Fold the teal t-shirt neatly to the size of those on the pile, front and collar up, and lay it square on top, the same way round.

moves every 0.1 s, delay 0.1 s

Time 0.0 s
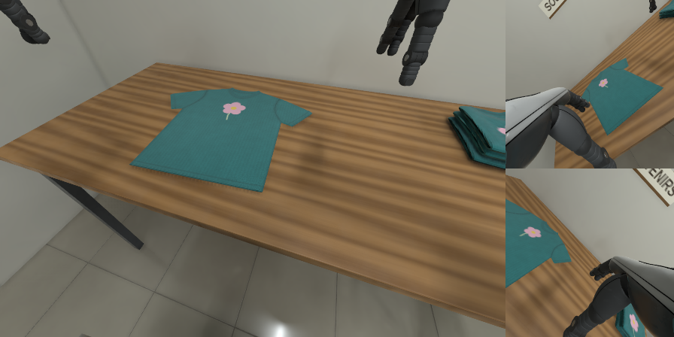C547 R550522323500600500524500597096t515488623i521606624m504606625e600500260 L433513303500600500475500403096t515512623i521394624m504394625e374514270 E514548

hold
E491499
E468496
E435491
E402486
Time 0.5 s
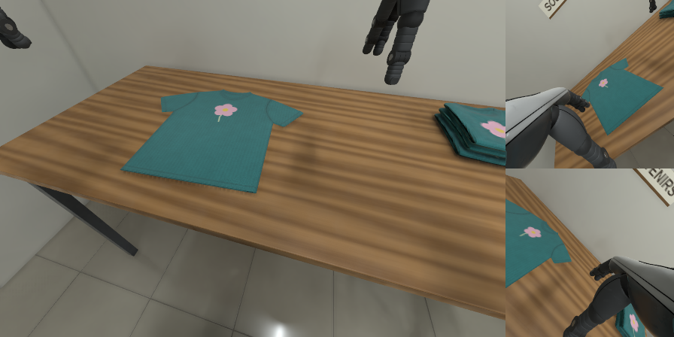C546 R539522328500600500513500599096t515488623i521606624m504606625e596500271 L425513295500600500487500401096t515512623i521394624m504394625e371514255 E507547

E378483
E366481
E368482
E385484
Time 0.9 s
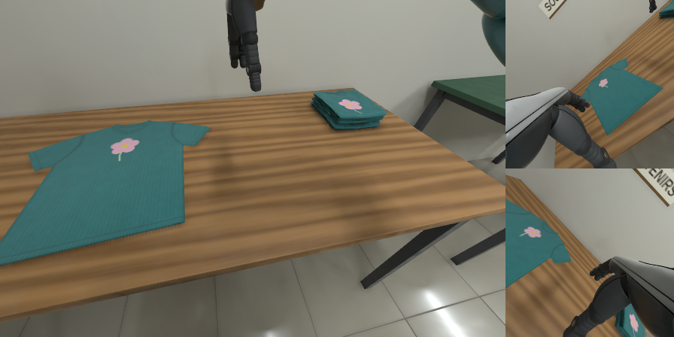C542 R482524333500600500459500591096t515488623i521606624m504606625e560502315 L402515245500600500541500409096t515512623i521394624m504394625e377516182 E475542

E414488
E450493
hold
hold
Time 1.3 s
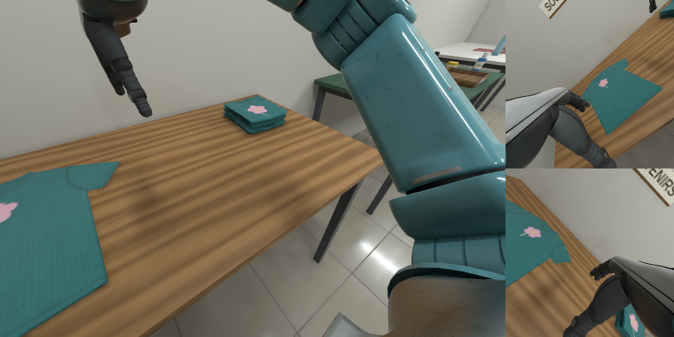C540 R452524323500600500434500575096t515488623i521606624m504606625e533503328 L402515215500600500566500425096t515512623i521394624m504394625e396517148 E459540

hold
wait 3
E503501
E520509
E550522
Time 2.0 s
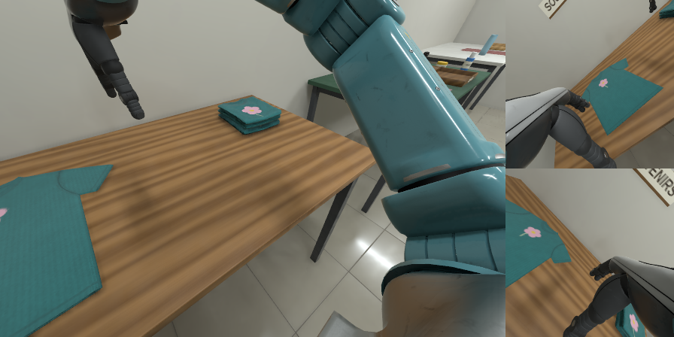C540 R452524323500600500434500575096t515488623i521606624m504606625e533503328 L402515215500600500566500425096t515512623i521394624m504394625e396517148 E459540

E584536
E609547
E618551
E609547
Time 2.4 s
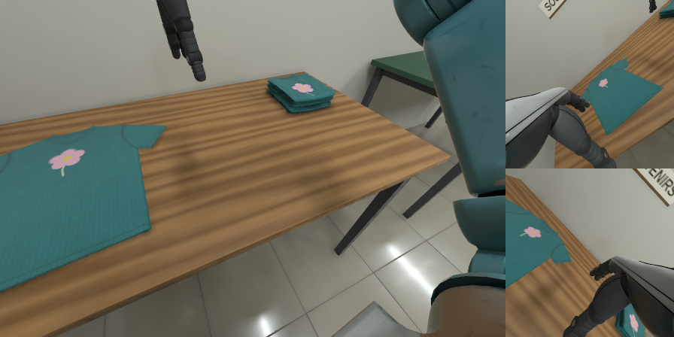C549 R489521336500600500465500594096t515488623i521606624m504606625e566499312 L403512253500600500535500406096t515512623i521394624m504394625e374514192 E479549

E583535
E549521
hold
hold
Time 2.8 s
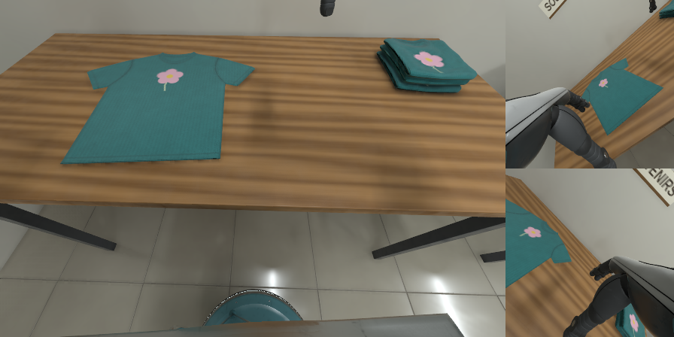C557 R525519336500600500499500600096t515488623i521606624m504606625e590497287 L416510286500600500501500400096t515512623i521394624m504394625e369511239 E499558

hold
hold
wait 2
B500501500
B501509500
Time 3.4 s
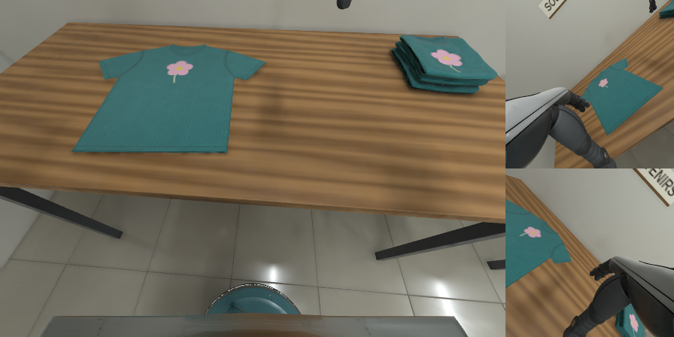C558 R526519335500600500500500600096t515488623i521606624m504606625e590497286 L417509288500600500499500400096t515512623i521394624m504394625e369511242 E500558

B504521500
B506534500
B508544500
B509552499
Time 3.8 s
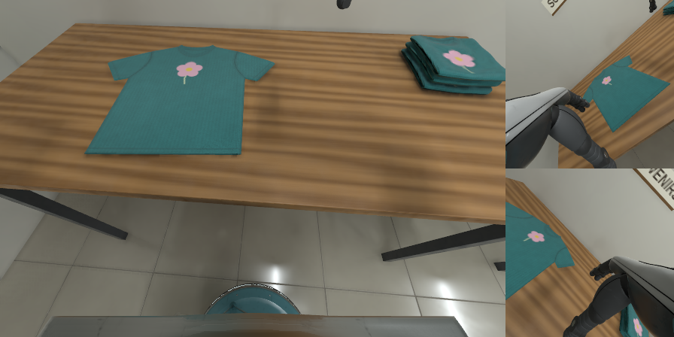C558 R526519335500600500500500600096t515488623i521606624m504606625e590497286 L417509288500600500499500400096t515512623i521394624m504394625e369511242 E500558

B510558499
B510560499
B510559499
B509556500
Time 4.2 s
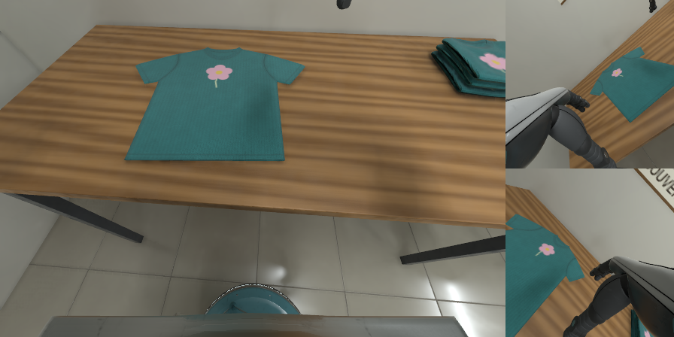C558 R526519335500600500500500600096t515488623i521606624m504606625e591497286 L417510288500600500499500400096t515512623i521394624m504394625e369511242 E500558

B508549500
B507540500
B505529499
B503516499
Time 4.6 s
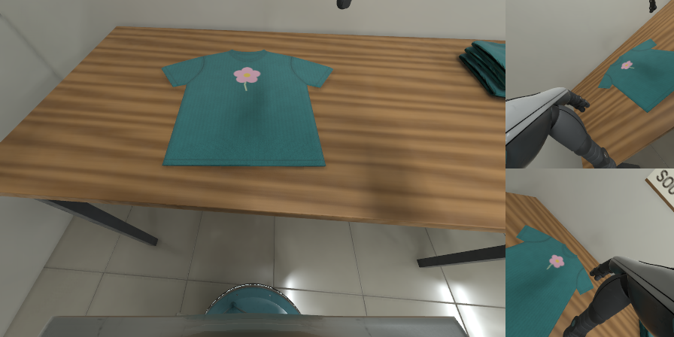C558 R527519335500600500500500600096t515488623i521606624m504606625e591497286 L417510288500600500499500400096t515512623i521394624m504394625e369511241 E500558

hold
hold
hold
hold
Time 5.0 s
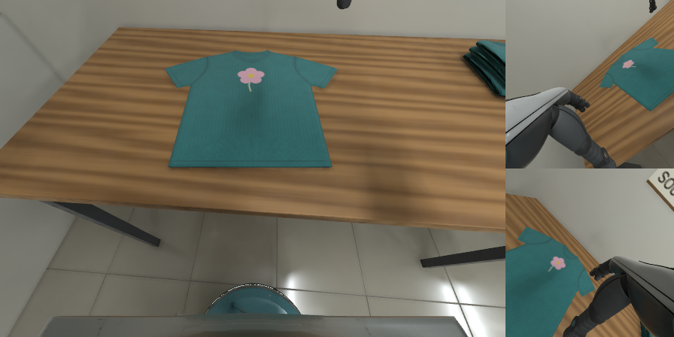C558 R526519336500600500501500600096t515488623i521606624m504606625e590497286 L417509288500600500499500400096t515512623i521394624m504394625e368511242 E500558

hold
hold
hold
R500496499e499503503 L500496499e500499503
R500488498e496503506 L500489498e501494507
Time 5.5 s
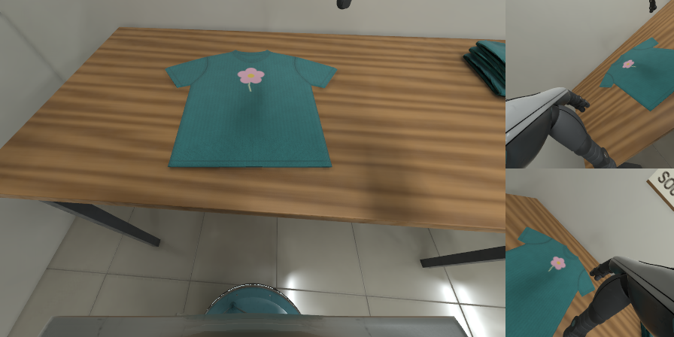C558 R527519335500600500500500600096t515488623i521606624m504606625e590497287 L417509288500600500499500400096t515512623i521394624m504394625e369511242 E500558

R500480498501500500500e493499505 L500481498501500500500e502487508
R500474498e491494503 L500475498e503482507
R500474499e490492502 L500474498e504479505
R500479500e492491500 L500478500e503480501
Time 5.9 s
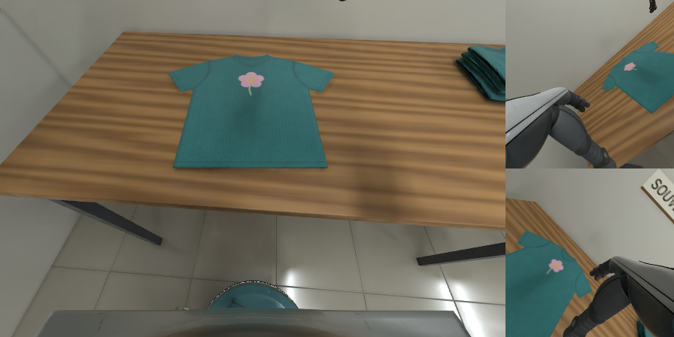C558 R526516339500600501500499600096t515488623i521606624m504606625e587503292 L417508291500600501499501400096t515512623i521394624m504394625e370511249 E500558

R500483500e494490499 L500482501e501483499
R500482500e494489498 L500482500e501482498
R499479501e492489499 L500480500e502480498
R500482501e492491499 L500482501e502482498
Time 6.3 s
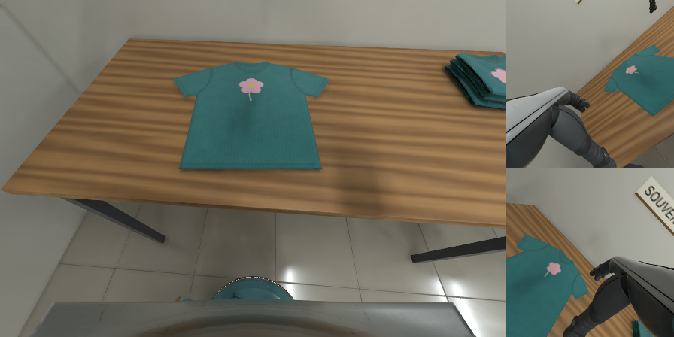C558 R527516343500600501501499600096t515488623i521606624m504606625e584507296 L417508295500600501499501400096t515512623i521394624m504394625e371512253 E500558

R500486501e493493500 L500485502e501485499
R500487502e493494500 L500486502e501485499
R500491502499500500500e493497500 L500490501499500500500e499486496
Re494503502 L500496502
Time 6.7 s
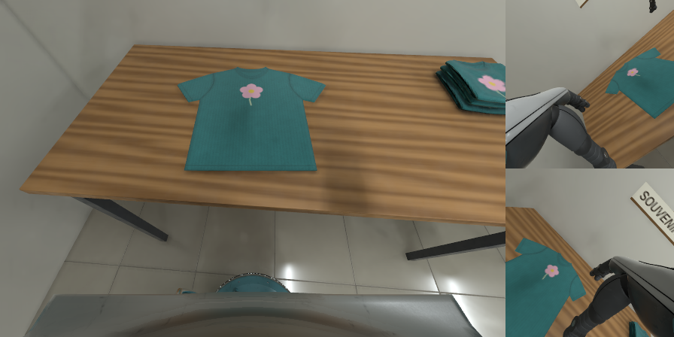C558 R527518348500600501501499600096t515488623i521606624m504606625e581512300 L417509300500600501499501400096t515512623i521394624m504394625e371513256 E500558

R500501501 L500500502
hold
hold
hold
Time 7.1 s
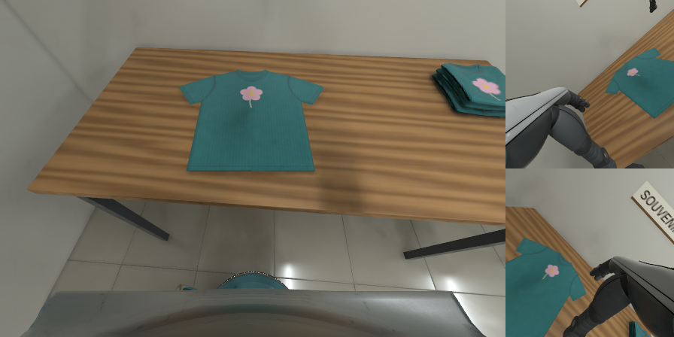C558 R527520349500600500501500600096t515488623i521606624m504606625e580515301 L417511301500600500499500400096t515512623i521394624m504394625e371515257 E500558

R501503498t500504501i500497501m500496500 L504504502t500497501i500503501m500504500e499499497
R502509497t500509501i500491501m500491500e508504498 L508509506t500491501i500509501m500509500e500497496
R504515494t500511501i500489501m500488500e515503496 L513514508t500488501i500511501m500512500
R506518491t500513500i500488500m500488500e520504494 L517518510t500488500i500512500m500512500
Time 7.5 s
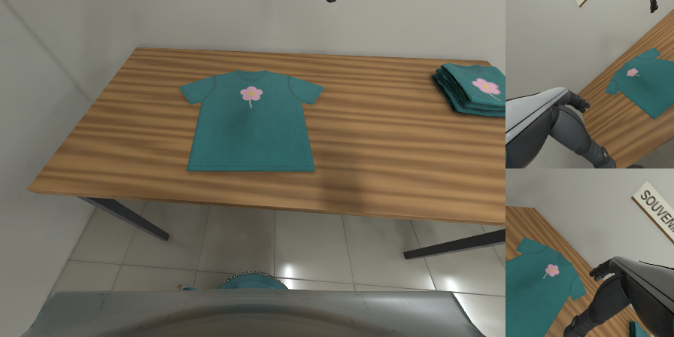C558 R527522348500600500500500600090t515494624i521599626m504600625e584516300 L420513303500600500500500400091t515506624i521401626m504400625e371514256 E500558

R507523489t500512500i500489500m500488500e523503492 L521524513t500489500i500511500m500512500
R508528488500500500500t500512500i500489500m500488500e525502490 L523529516t500488500i500511500m500512500
R508531488t500507500i500490500m500489500e527502488 L525533517t500497500i500501500m500501500
R508533488t500506500i500496500m500495500e523507490 L525535516t500489500i500505500m500502500
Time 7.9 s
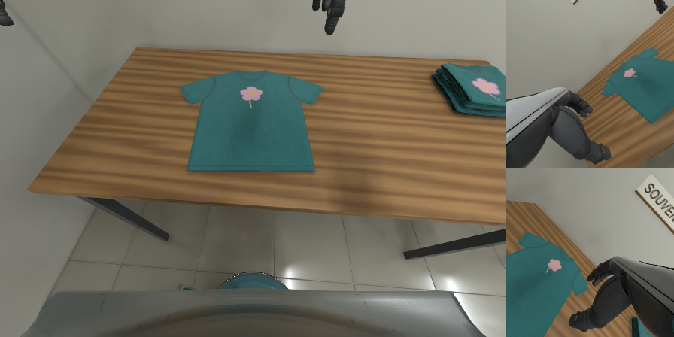C558 R530533343500600501500499600061t515509624i521585626m504585625e594517296 L429524309500600500500500400062t515492624i521415626m504415625e373516261 E500558

R507534488t500501500i500500499m500499500e518513493 L524535516t500499500i500502500m500502500
R507534488t500507500i500497500m500499500e516517494 L523536515501500500500t500496500i500504500m500505500
R507534489t500501500i500498500e515518494 L522537514i500503500m500505500
R506534490t500504500i500497500m500498500 L522537514t500490499i500506499m500502499
